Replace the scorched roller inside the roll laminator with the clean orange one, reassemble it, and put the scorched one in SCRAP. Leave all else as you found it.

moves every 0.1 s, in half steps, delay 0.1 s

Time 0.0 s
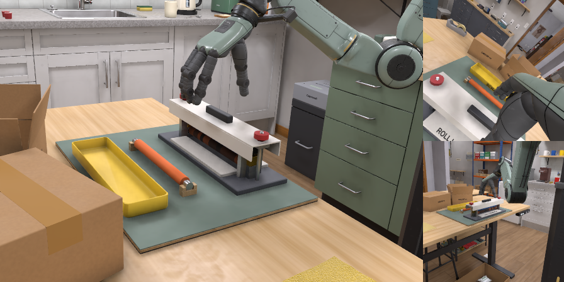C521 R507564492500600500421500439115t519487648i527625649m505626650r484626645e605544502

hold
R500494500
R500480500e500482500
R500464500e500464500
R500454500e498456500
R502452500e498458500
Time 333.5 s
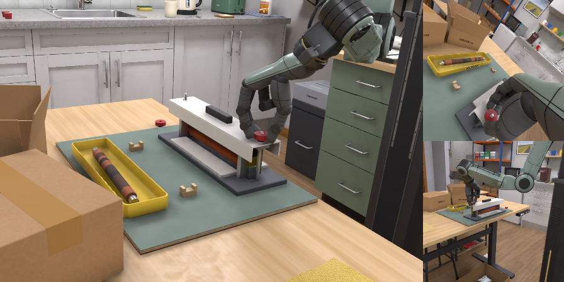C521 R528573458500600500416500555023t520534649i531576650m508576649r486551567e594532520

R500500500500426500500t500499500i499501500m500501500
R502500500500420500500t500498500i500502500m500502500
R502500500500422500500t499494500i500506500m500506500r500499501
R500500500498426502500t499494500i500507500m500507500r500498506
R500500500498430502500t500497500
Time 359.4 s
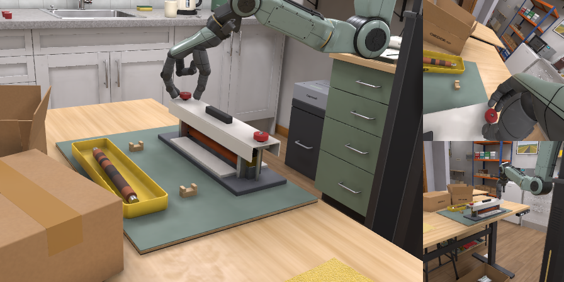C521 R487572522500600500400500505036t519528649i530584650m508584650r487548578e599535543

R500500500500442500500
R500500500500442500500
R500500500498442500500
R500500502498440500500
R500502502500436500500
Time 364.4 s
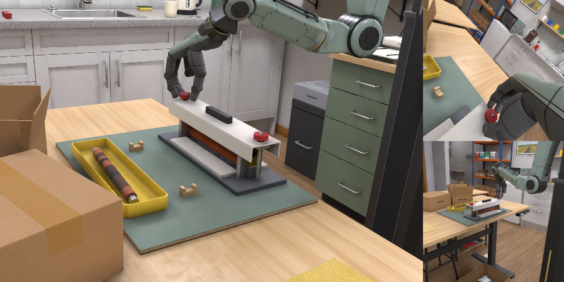C521 R487573522501600501413500549034t520529648i531582650m509583649r487550570e595535541

R502500500498438500500r500499507
R500500500498440500500
R498500500498440502500r500500502
R500500502500442502500m500500501
R500500502500442500500r500500501
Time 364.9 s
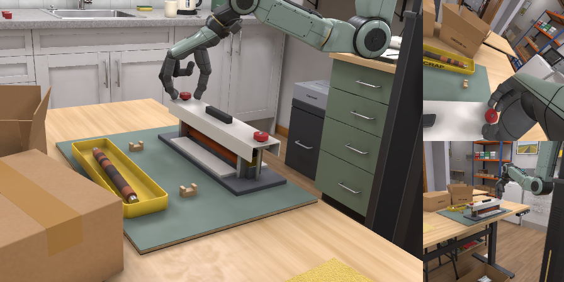C521 R487572522500600500400500491037t520528648i531584650m508584649r487548579e599535543

R500500500500440500500
R500500500498440500500
R500500500498438500500
R500500502500434500500
R500502502500430500500
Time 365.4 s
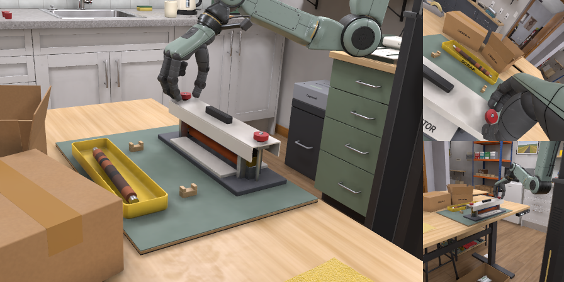C521 R487572522499600500423500437037t520528648i531584650m508584650r487548580e590534545

R500500500500426498500
R500500500500422498500t500502500i500497500m500497500
R498500500500420498500t500504500i500495500m500494500
R500500500500418498500
R500500500500416498500t499504500i500495500m500495500
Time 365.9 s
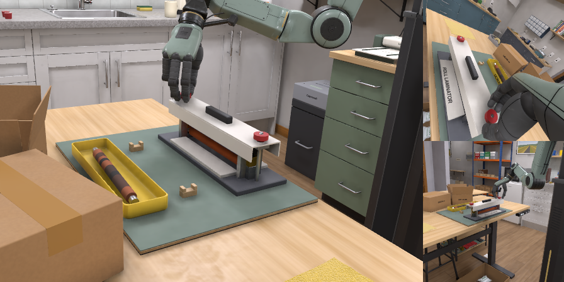C521 R486573522499600500486500401031t520530648i531580650m508580650r487548580e569529547

R500500500500430498500
R500500500502464498500t500499500i499500500m500499500
R502500500502490498500t500503500i500499500m500498499r500500499
R502498500t501511498i499494499m500494498r500500497
Rt502518495i499491497m500491496r500500496
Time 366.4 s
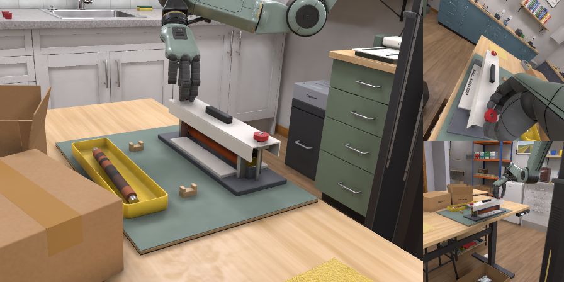C521 R487573523499600500526500403024t519533648i531577650m508576650r487548579e559524547

R500500500500514498500t502515496i499493498m500493497r500500496
R500500500500546500500i499493498m499492497r500500496
R502500498500574500500t501515496i499492498r500500497
R502498498500582500500t501516496i499491498r500500497
R500500500500582502500r500501497
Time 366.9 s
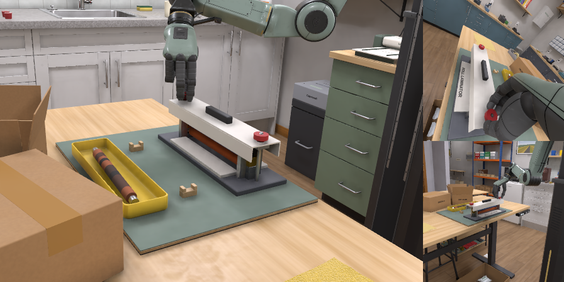C521 R487573523501600500479500402020t519535648i531575650m507574649r487548573e572530547

R500500500500582502500t502514496i499493498m500493498r500501497
R500500500500578500500t502511497i499495498m500495498r500501497
R500500500500574500500t502508498i499496499m500496499
R502500500502570502500t502507499i499497499r500501498
R502500500502566502500m500497499r500502499
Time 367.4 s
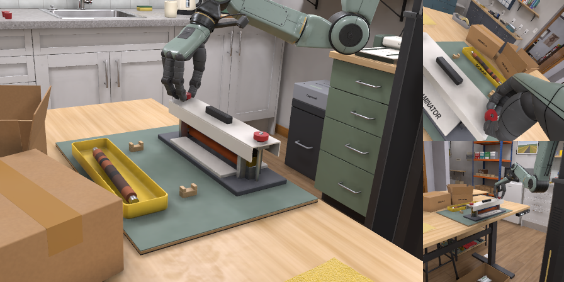C521 R486573523501600499423500437021t519535648i531575650m508574650r487550569e592535545

R500500500502562500500t501506499
R500500500502560500500t501505499
R502500498502558500500t501504499i500497499m500497499
R502500500500558500500r500499502
R500500500500560500500t501503499
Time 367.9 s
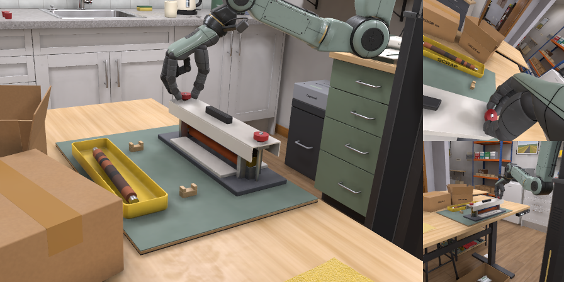C521 R487573523500600500400500490022t519534649i531576650m508575650r487551568e599535543

R500500498502560500500t501504499r500499502
R500500498502560500500t501506499i499496499
R500500500500564500500t501508498i499495499m500496498r500501499
R500500500500568500500m500495498
R500500500500572498500m500496499r500501498
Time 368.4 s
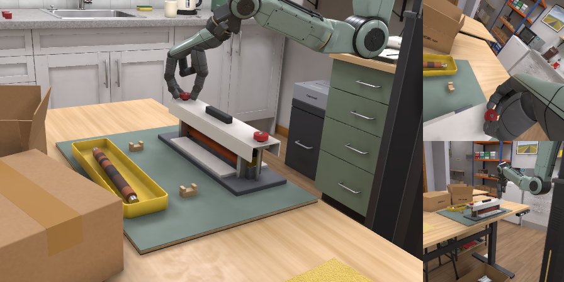C521 R486573523499600500413500548021t519535648i531575650m508574649r487551570e593535540

R500500500500578498500i499496499
R500500500500582498500t501507499
R500500498500582498500t501506499m500497499
R500500498500572498500t501504499i500498499m500498499
R500500500500540498500t500501500i500499500m500499500
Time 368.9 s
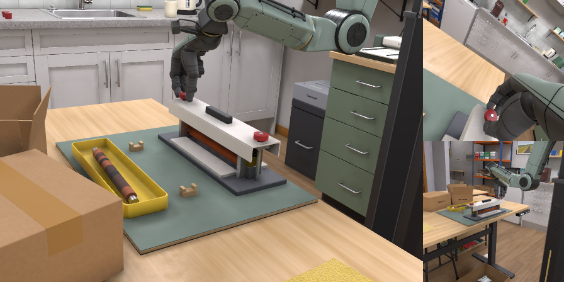C521 R486573523499600500469500595021t519534649i531576650m508574650r487551568e576530530

R502500500500500498500t500499500i500501500m500501500
R502500500500458500500
R502500498500428500500t500499500i500501500m500501500
R500500500500418500500t500499500i500501500m500501500
R500500500498418500500t500496500i500504500m500504500
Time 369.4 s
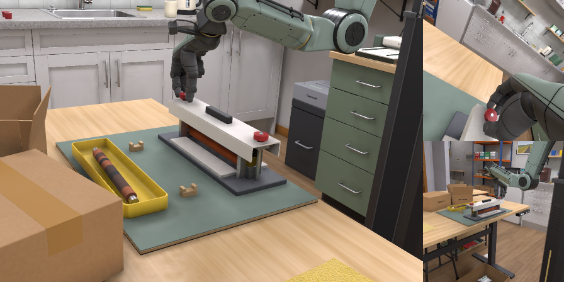C521 R487573523500600500445500584025t519533649i531578650m508576650r487551568e586533535

R500500500498422502500t500494500i500507500m500509500r500498504
R500500500500426502500r500497507
R500500500500432502500t500498500m500505500r500497508
R500500500498438502500m500501500r500499507
R500500500498440502500
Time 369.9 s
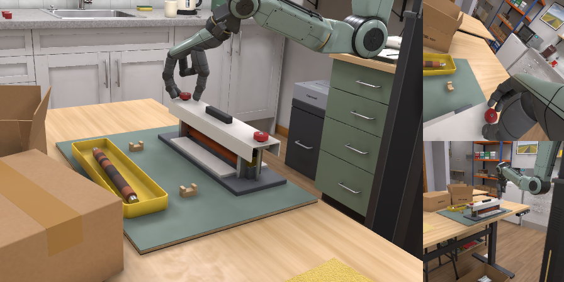C521 R487573522500600500404500527038t519527649i531584650m508585650r487548576e598535542

R500500500500440500500m500499500
R500500500500442500500r500500501
R500500500498442502500r500500501
R500500502498440500500
R500500502500442500500
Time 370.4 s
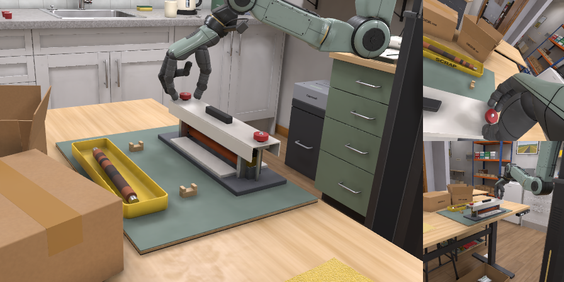C521 R487573522500600500404500471038t519528649i531585650m508584650r487548579e597535544

R498500500500440500500
R500502500500434500500
R500500500500430500500
R500500500500426498500
R500500502500422498500t500502500i500497500m500497500
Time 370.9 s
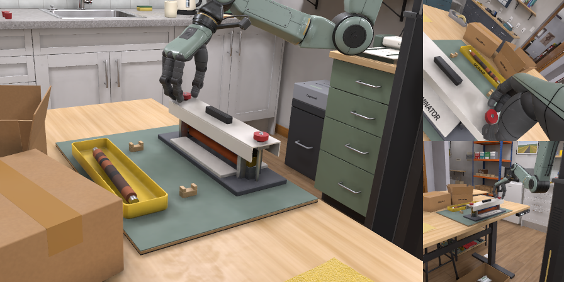C521 R487573522499600500440500420037t519528649i531585650m508584650r487548580e583533546

R500500502500420498500t500505500i500494500m500495500
R500500500500418498500i500494500m500494500
R500500500500418498500t500505500i500494500m500495500
R500498500500426498500t500504500
R500498500500456498500t500501500i499499500
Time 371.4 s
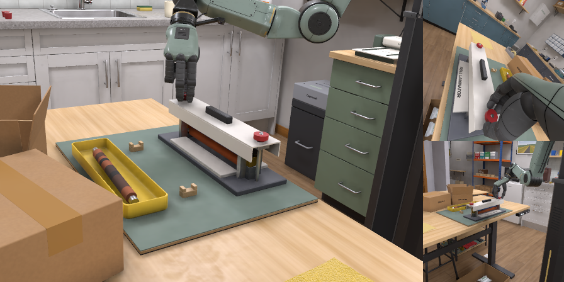C521 R487573523499600499519500402025t519533649i531577650m508577650r487548580e562525547

R500500498t501505499i499497499m500498499r500500499
R502500498502498498500t501511497i499494498m500495498r500500496
Rt501515496i499493498m500494497
R500500500500508498500r500500496
R500500500500540498500t502515496i499492498m500494498r500500497
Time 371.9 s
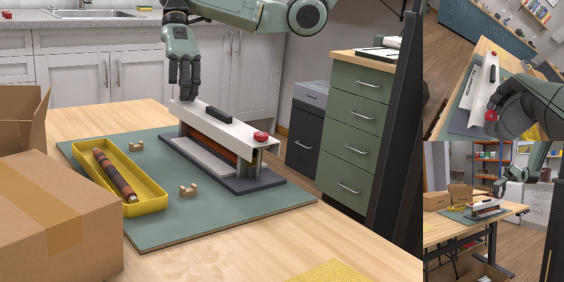C521 R487573523500600500525500403021t519535648i530575650m508575649r487548576e560525547

R500500498500570500500r500500497
R502498498500580502500t502514496i499493498r500500497
R502500498500582502500t502513497r500501497
R500500500500582500500t502511497i499495498m500496498r500501497
R500500500500580500500t502509498i499495499m500496499r500501497
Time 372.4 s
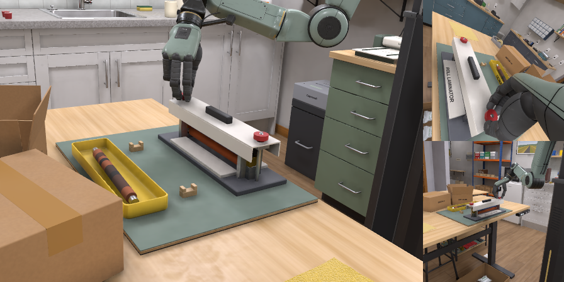C521 R487573523500600500459500409020t519535648i531575650m508574649r487549571e580532546

R502500498500576502500t502508498i499496499m500497499
R502498498502572502500r500501498
R500500500502566500500r500502499
R500500500500562500500t503507499
R502500500500560500500
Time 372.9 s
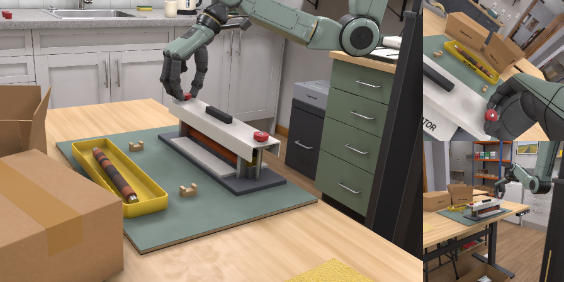C521 R487573523501600500411500455021t519535648i531575650m508575649r487551568e596535544

R502500500502560500500
R502500498502560500500t502506499m500497499
R500500498502558500500t501505499i500496499
R500500498502560500500t501504499i500497499m500498499r500499501
R502500500502562500500r500499502
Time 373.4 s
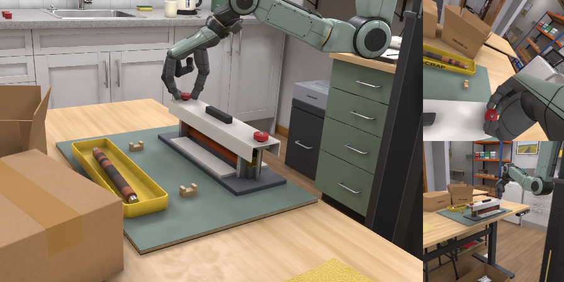C521 R487573523500600499401500511022t519535649i531576650m508575650r487552568e598535543

R500500500502562500500t502503499r500499503
R500500498500566498500t502504499i499496499r500499503
R500500498500572498500t502507498i499495499m500497499r500500501
R500500500500578498500t502509498i499494499m500495499r500501499
R500500500502580498500t502510497r500501497
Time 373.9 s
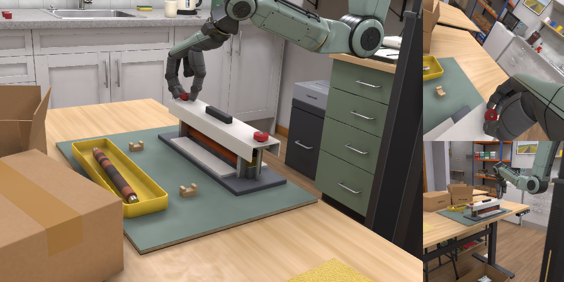C521 R487573523499600499428500569021t520535648i531576650m508575649r487550571e588534537

R500500498502582498500t501510498
R500498498500578498500t501507499i499496499m500497499
R500500500500548498500t500502500i500498500m500499500r500500501
R500500500500510498500t500499500i500500499m500500499r500500502
R500500498500466498500i500501500m500501500
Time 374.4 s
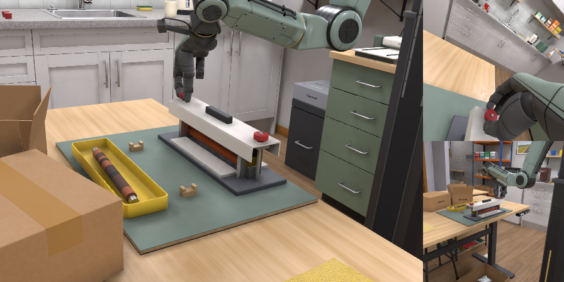C521 R486573523499600500480500598022t519534649i531575651m508575650r487551569e575530530

R500500500500432498500t501499500i500501500
R500500500500418500500i500501500m500501500
R500500500498418500500t500497500i500503500m500503500
R500500500500422500500t500494500i500508500m500509500r500499503
R500500498500426502500i499507500r500498505
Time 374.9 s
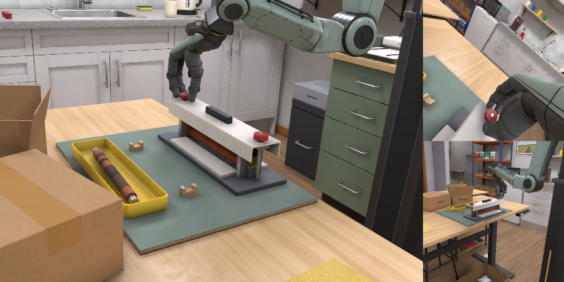C521 R487573523501600500424501565028t520532649i532579650m508578650r487551570e591534539

R502500500498432502500t500497500m500505500r500499506
R502500502498436502500r500499506
R500502500500438502500m500499500
R500502500500440500500i500499500
R500500500500442500500
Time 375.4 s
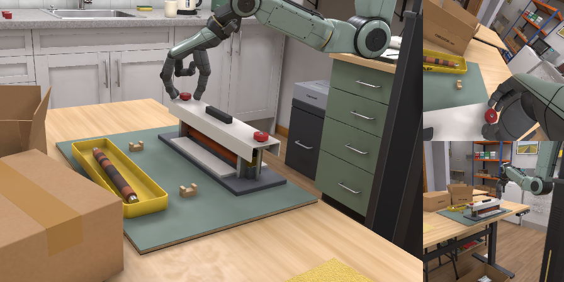C521 R487573522500600500400500507038t520527649i531585650m508585650r487549579e599535543

R500500500498442500500r500500501
R500500502498442500500
R500500502500442500500
R500500500500438500500
R500502500500434500500
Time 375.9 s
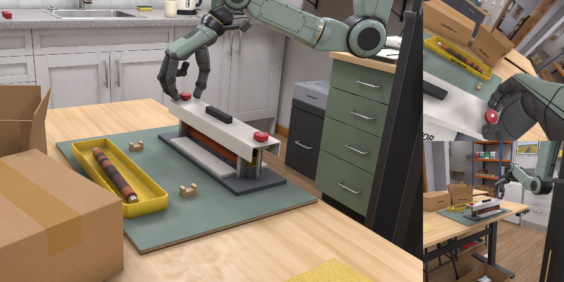C521 R487573522500600500412500452037t520527649i531584650m508584650r487549580e594535544

R500500502500432500500
R500500502500428498500
R500500500500424498500t500502500i500498500m500498500
R498500500500420498500t500505500i500494500m500495500
R500500500500418498500i500494500m500495500
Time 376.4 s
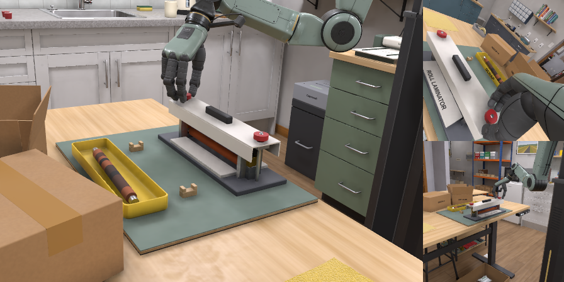C521 R487573522499600500464500407035t520528649i531583650m508583650r487549580e575531547

R500500500500416498500t499505500i500494500m500495500
R500500500500420498500t499504500m500496500
R500500500500450498500t500501500m500499500
R500500498501482496500t500507498i500497499m500498499r500500498
Rt501513496i499493497m499495497r500500496
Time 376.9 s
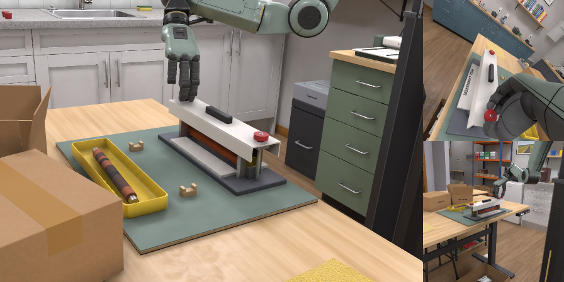C521 R486573522500600499525499403024t520533649i531576650m508577650r487549579e559524547

Rt501516495i499492497m499494497
R502498500502504500500t502517495m500495498r500500496
R500498500502532500500i499492498r500500497
R500498498500566500500t503517495i499491497m500494498r500500497
R502498498500580500500r500500497
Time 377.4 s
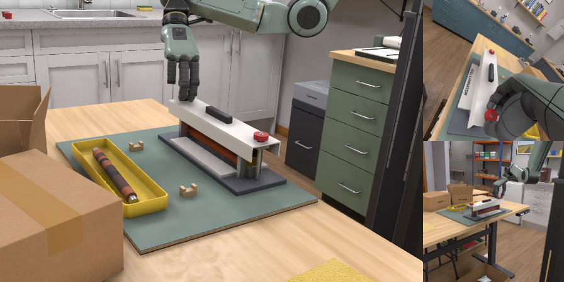C521 R486573523500600500508500400020t519535648i531575650m508574648r487549574e566527547

R502498498500582500500r500501497
R502498498500582502500
R502498498500580502500r500501497
R502498498500576500500
R502498498502572500500
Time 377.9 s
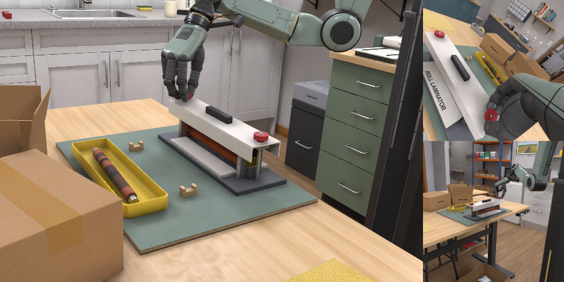C521 R486573523501600499436500423020t518535648i531575649m508574648r487550569e587534545

R502498498502568502500i498491498r499501498
R500498498502564502500
R500498498502560500500
R500498498500558500500
R500498498500560500500t504515496m500495498r500501500
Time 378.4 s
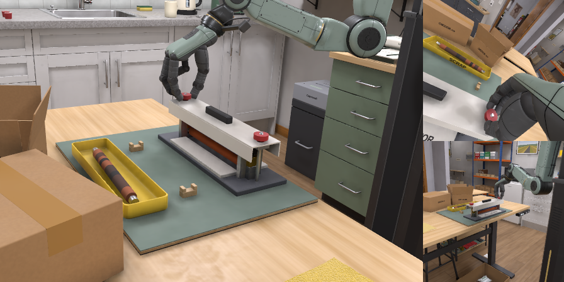C521 R487573523500600499402500480020t518535648i531575650m508574648r486551567e598535544

R500498498502560500500t504514497i499492498
R500498498502560500500t504513497m500496499
R500498498502562500500t504512497
R500498498502562498500t504511498i498493498m500497499
R500498498500566498500t504509498i498494498
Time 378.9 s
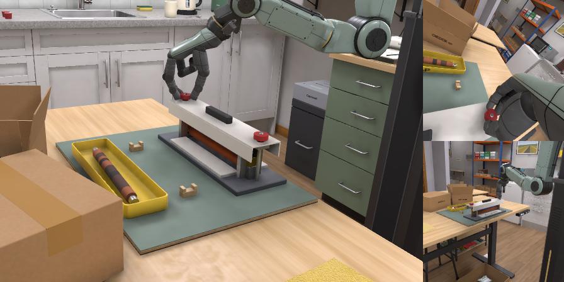C521 R487573523500600499407500538021t519535648i531575650m508575649r486552567e596535541

R500500498500572500500t503507498i499495498m500498499
R500500498502576498500t503506498
R500498498502580498500
R498498498502584498500t502509498i499493498m500497499
R498498498500582498500t502512498i499492498m500496499
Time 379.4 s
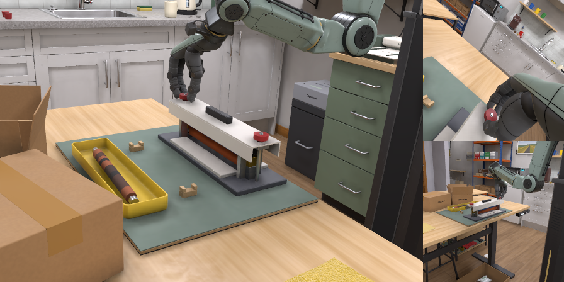C521 R487573523499600499450500586021t520535648i531576650m508575649r486552567e581532533

R500498498500554498500t501505499i499497499m500499499
Rt501500500i500501500m500501500
R500498500500476498500t501499500
R500498500500438498500t501499500i500501500m500501500
R500498500500420500500t500498500i500501500m500501500
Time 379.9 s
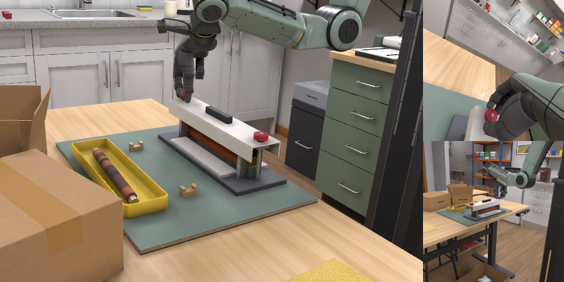C521 R487573522500600499465500594024t520534648i531577650m508576649r486552567e580532532

R500500500500418500500t500497500i500502500m500503500
R500500500500420502500t500495500i500506500m500506500r500499502
R500500500500426502500i500506500m500507501r501497507
R500500500500430502500t499498500m500505501r501497508
R502500500500436502500r500498508
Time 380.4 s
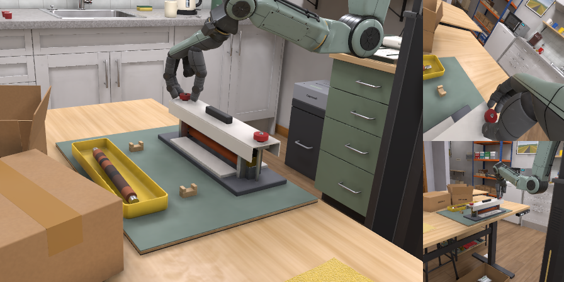C521 R486573522501600500410500544035t520529648i531583650m508583649r486550572e596535541

R502502500500440502500r500499506
R500502500500440500500
R500500502498440500500r500500502
R500500502498440500500
R500502500500442500500
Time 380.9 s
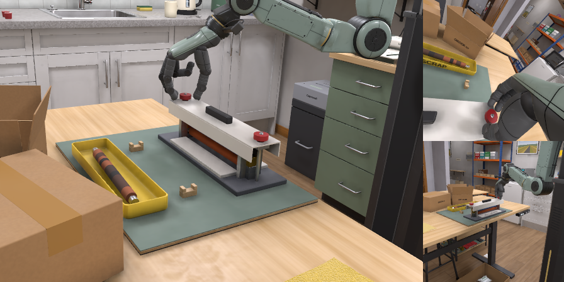C521 R487573522500600500401500486036t519529648i531584650m508584650r487548579e598535544

R500500500500442500500
R500500502500440500500
R500500502500436500500
R500500500500432498500
R500500500500428498500
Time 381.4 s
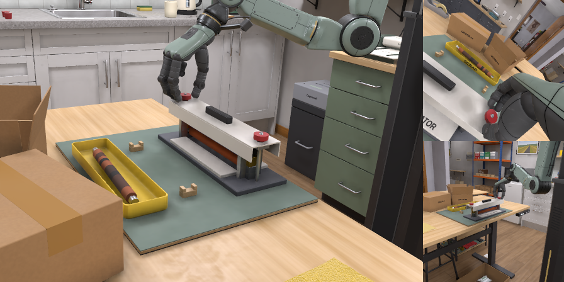C521 R487573522499600500426500433036t519529648i531584650m508584650r486548579e588534545

R500502502498424498500i500499500
R500502502500420498500t500504500i500495500m500496500
R500500500500418498500m500495500
R500500500500418498500t500504500i500495500m500495500
R500500500500418498500t500504500i500496500m500495500
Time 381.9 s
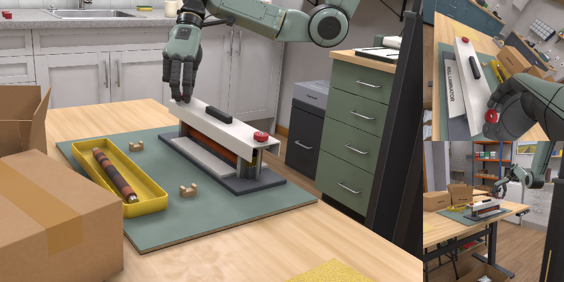C521 R487573523499600500492500400029t519532648i531580650m508580650r486548579e567528547

R500498498500442498500t500500501
R500498498500478498500t500503499i499499499m500499499
Rt501509498i499497499m500498499r500500497
R502500500t501516495i499494498m500495497r500500496
Rt502516495i499494498
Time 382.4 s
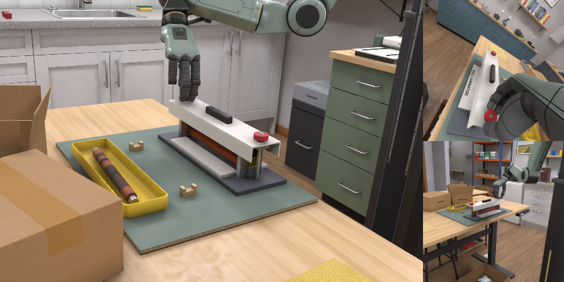C521 R487573523500600499525500403023t519534649i530576649m508576649r486548578e559524547

R500500498502524500500t502517495i499493498m500495498r500500497
R500500498502560500500t502516496r500500497
R502498498500580500500t502517496i499491498m499494499r500500497
R502498498500584500500r500501497
R500500498500582500500r500501497
